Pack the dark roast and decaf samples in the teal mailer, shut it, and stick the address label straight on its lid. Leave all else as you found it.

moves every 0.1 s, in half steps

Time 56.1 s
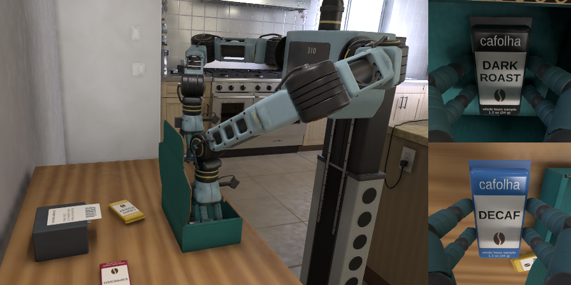C517 R485589505500600500537500407050t519467631i519533631m481533631r481466631e491508577 L499616445500600500537500407052t519535631i519466631m481466631r481534631e548520402

Lt500505500i500496500m500496500r500504500
Lt500507500i500492500m500492500r500508500
Lr500507500
Lr500505500
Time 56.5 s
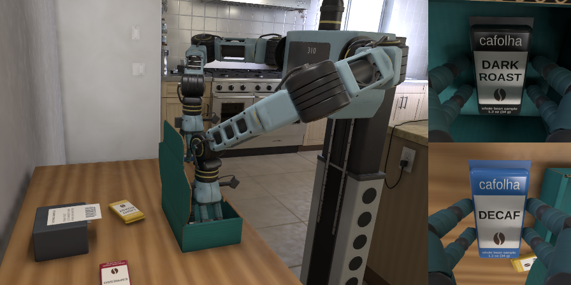C517 R485589505500600500537500407050t519467631i519533631m481533631r481466631e491508577 L499616445500600500537500407065t519541631i519460631m481460631r481541631e548520402

hold
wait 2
L504488499
L504466501
L504436501
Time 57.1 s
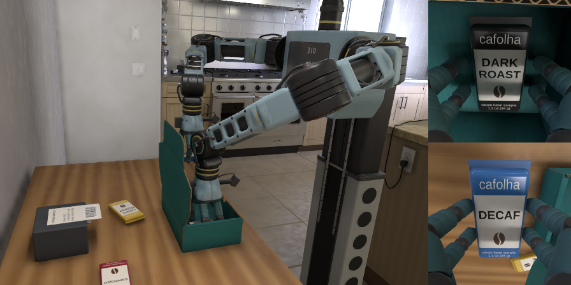C517 R485589505500600500537500407050t519467631i519533631m481533631r481466631e491508577 L499615445500600500537500407067t519542631i519459631m481458631r481542631e548519402

L504408501e510452482
L507390496501508502500e518438474
L513378483503522505500
L522382467503538509500
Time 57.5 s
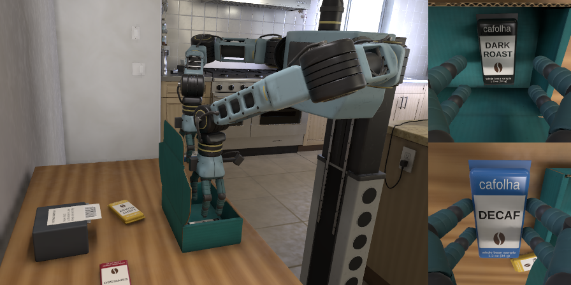C517 R485589505500600500537500407050t519467631i519533631m481533631r481466631e491509577 L500597444498600501532501405067t519542631i519459631m481458631r481542631e551510397

L531396453506554514500
L536412444507564517500
L537424440509570519500
R505500489 L536430438509572519500
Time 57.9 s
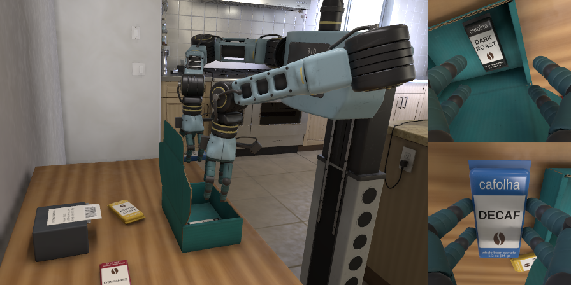C517 R485589505500600500537500407050t519467631i519533631m481533631r481466631e491509577 L505584436491599506503506400067t519542631i519459631m481458631r481542631e566504387

R507504471 L536432438509572519500
R510510445 L536434438509572519500e606492467
R515514417 L534434437508572521500
R520518393 L527438437508572521500
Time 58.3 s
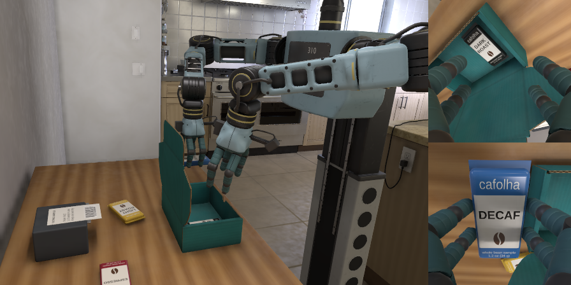C517 R487590496500600500537500407050t519467631i519533631m481533631r481466631e489510570 L510572425483597517459509409067t519542631i519458631m481458631r481542631e584503381

R522522377 L517442438508572521500
R523524367e504526370 L500446439507572519500
R525524363e515528367 L478454441507572519500
R521532375e524532373 L454466446507570519500
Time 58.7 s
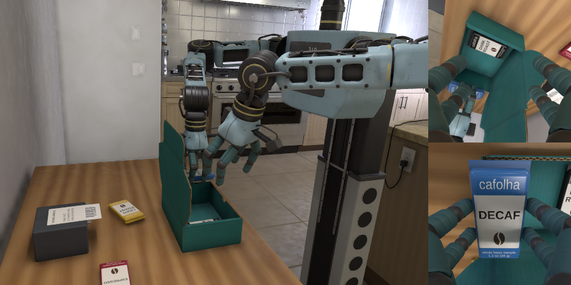C517 R490594475501600501537501407050t519467631i519533631m481533631r481466631e489514550 L510564415482594529427507432067t519542631i519458631m481458631r481542631e593504380

R519548397e530542394 L428478453507566519500
R513566429t500501500e530548421 L417488462507556519500
R508578461e526548447 L423494472506546516500
R505580485 L443496483503532511500
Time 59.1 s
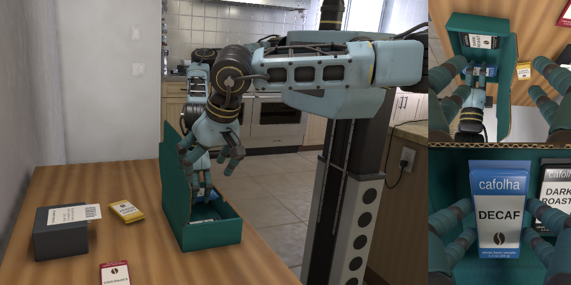C517 R492604464501600501537500407050t519466631i519533631m481533631r481466631e494521536 L498562409484591538409502458067t519542631i519458631m481458631r481542631e584503381

R503572497 L467498492
R501560502 L486498498499508504500
R503550503
R501538502
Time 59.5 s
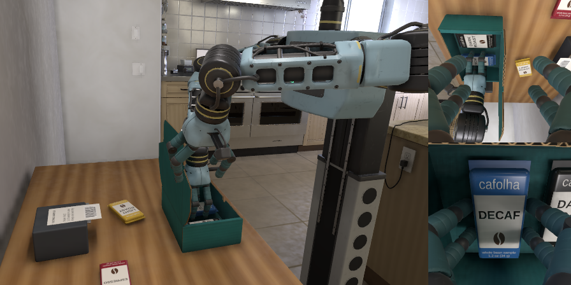C517 R492614463500600500537500407050t519466631i519533631m481533631r481466631e496527533 L495562408484591539407500463067t519542631i519458631m481458631r481542631e580503382

hold
R501510502
hold
hold
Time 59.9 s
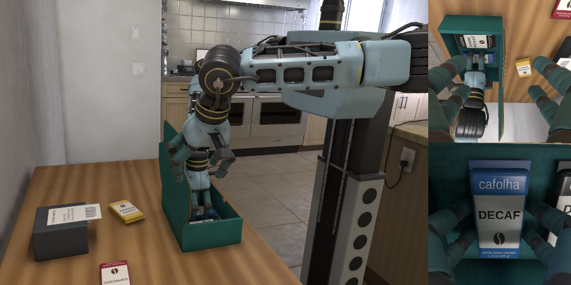C517 R492617463500600500537500407050t519466631i519533631m481533631r481466631e497528532 L495562408484591539407500463067t519542631i519458631m481458631r481542631e580503382

L503498503
hold
hold
hold
R501498504
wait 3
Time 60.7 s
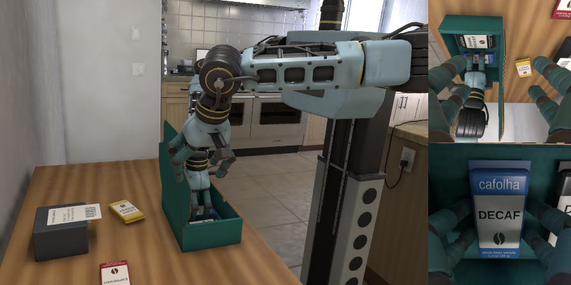C517 R492617464500600500537500407051t519466631i519534631m481533631r481466631e497528533 L495562408484591539407500463067t519542631i519458631m481458631r481542631e580503382

Rm500497500r500503500
Rt500501500i500499500m500499500r500501500
Rt500499500i500501500m500501500r500499500
Rt500496500i500504500m500503500r500497500
Rt500494500i500505500m500505500r500495500
Rt500492500i500508500m500509500r500492500
Rt500495500i500506500m500507500r500494500
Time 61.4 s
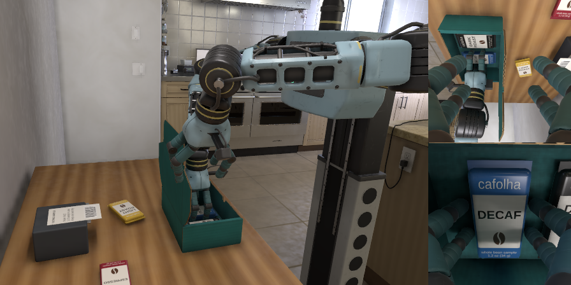C517 R492617464500600500537500407063t519460631i519539631m481539631r481460631e497528533 L495562408484591539407500463067t519542631i519458631m481458631r481542631e580503382

hold
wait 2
R501494502
R501476502
R501452502
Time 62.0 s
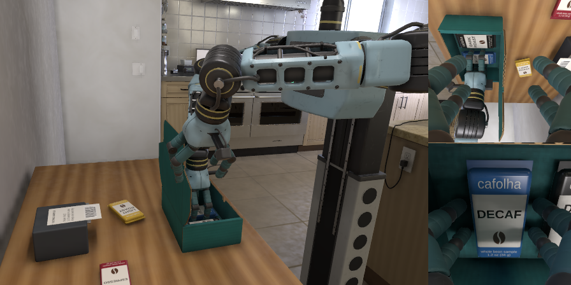C517 R492616464500600500537500407067t519458631i519542631m481542631r481458631e497528533 L495562408484591539407500463067t519542631i519458631m481458631r481542631e580503382

R503422503e483456516
R502398507499498502500e478440518
R499382516495486503500
R496378532493470504500
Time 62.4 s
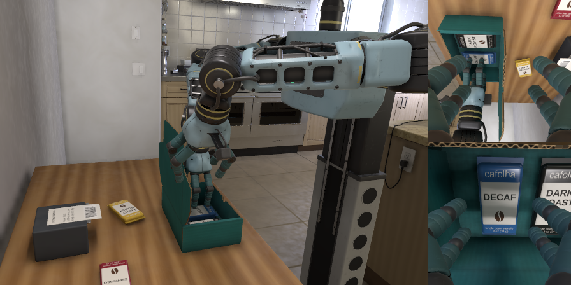C517 R492604464499600499537500407067t519458631i519542631m481542631r481458631e493520536 L495562408484591539407500463067t519542631i519458631m481458631r481542631e580504382

R491388550488454505500
R487404563486440506500
R485418571481432507500
R482428572481428509500e489462614
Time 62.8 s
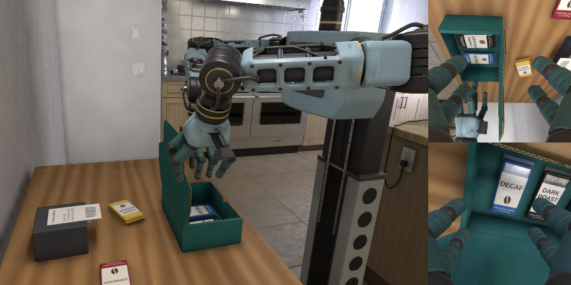C517 R490586472497600491563494422067t519458631i519542631m481542631r481458631e489511551 L495562408484591539407500463067t519542631i519458631m481458631r481542631e580504382

R482430572481428509500e499466613
R482434572481428509500e507468615
R482434572481428509500
R479434569481428509500
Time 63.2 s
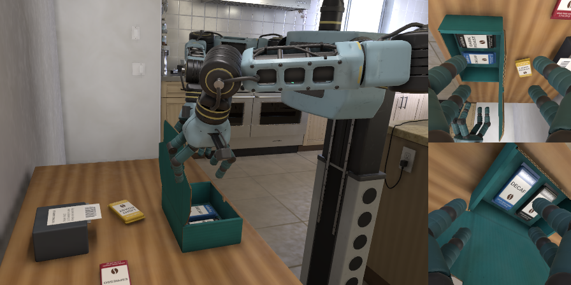C517 R487575483498598479588491453067t519458631i519542631m481542631r481458631e489505569 L495562408484591539407500463067t519542631i519458631m481458631r481542631e580504382

R473438563481428509500
R465444554481428509500
R451452537479428508500
R435460520481428509500
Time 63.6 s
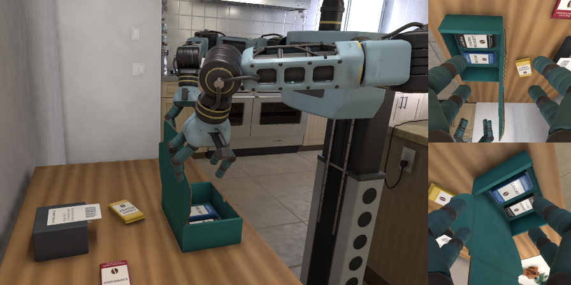C517 R482566491504595468599493491067t519458631i519542631m481542631r481458631e493505584 L495562408484591539407500463067t519542631i519458631m481458631r481542631e580504382

R419474498481432509500
R412484482483438507500
R416494473485448508500e483516453
R433496473488460507500e483510451
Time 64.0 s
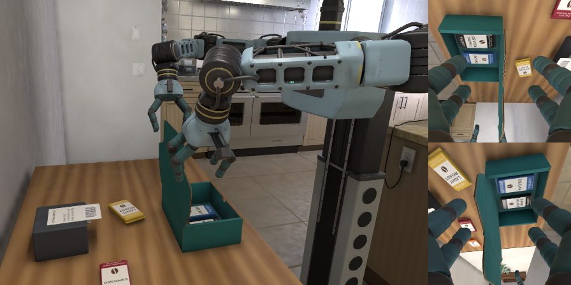C517 R469562490513592462596497526067t519458631i519542631m481542631r481458631e492508581 L495562408484591539407500463067t519542631i519458631m481458631r481542631e580504382

R457498483492474506500e490504465
R480498492
R494500498498496501500
hold
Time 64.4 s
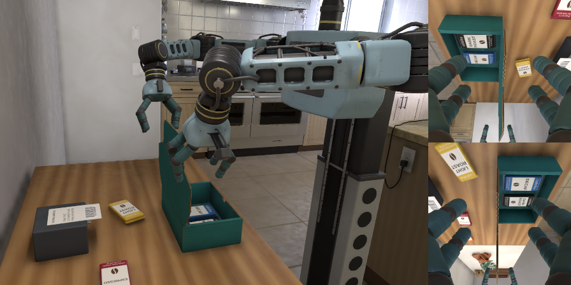C517 R464562487516591461593500537067t519458631i519542631m481542631r481458631e491508577 L495562408484591539407500463067t519542631i519458631m481458631r481542631e580503382

hold
hold
hold
R493486515 L494482505
R484474531 L484462510500502500500
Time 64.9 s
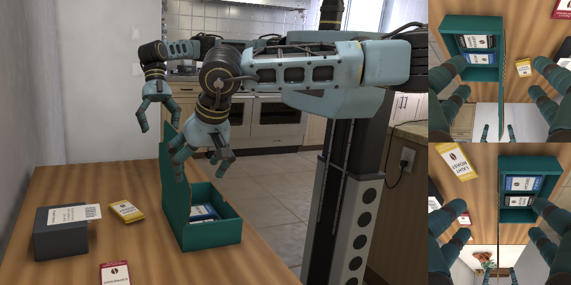C517 R463562487516591461593500537067t519458631i519542631m481542631r481458631e491508577 L495562408484591539407500463067t519542631i519458631m481458631r481542631e580503382

R472454550500502500500 L470436516
R463442568 L462418522500504500500e457466518
R454428584500504500500 L457408525500504500500
R449420593 L457410525500504500500
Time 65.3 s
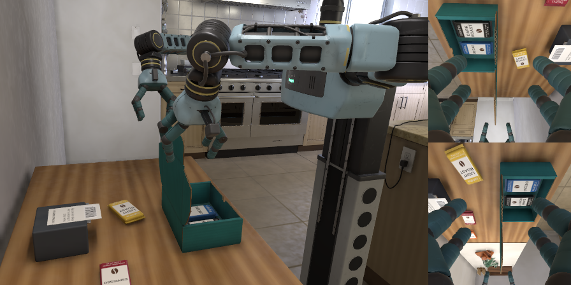C517 R458554496515590460593500536067t519458631i519542631m481542631r481458631e492506582 L489551410485591539407500464067t519542631i519458631m481458631r481542631e574499384

R450424589502504501500 L465422521500504500500
R455430580e511474520 L472440517
R464444562 L484462510
R475456547500502500500
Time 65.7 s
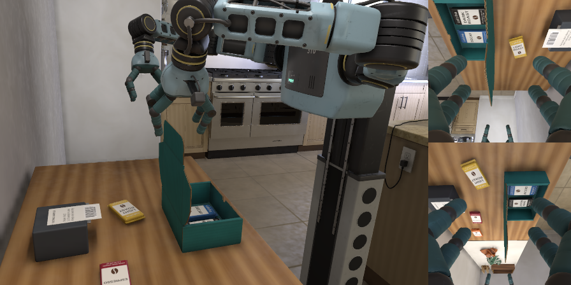C517 R450543509514591460594500534067t519458631i519542631m481542631r481458631e494502587 L484540413486591540406500466067t519542631i519458631m481458631r481542631e568496387

R485472529
hold
hold
hold
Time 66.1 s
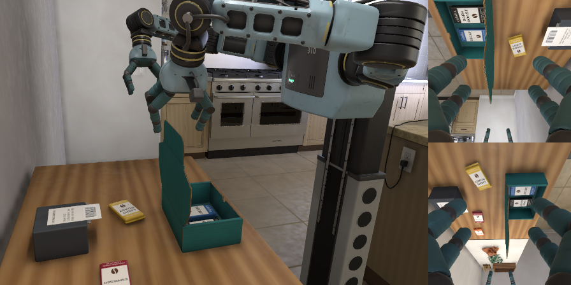C517 R448539513514591460594500534067t519458631i519542631m481542631r481458631e495501588 L483539413486591540406500466067t519542631i519458631m481458631r481542631e568495387

hold
R504500501
B500501500
B496509502
B490522506
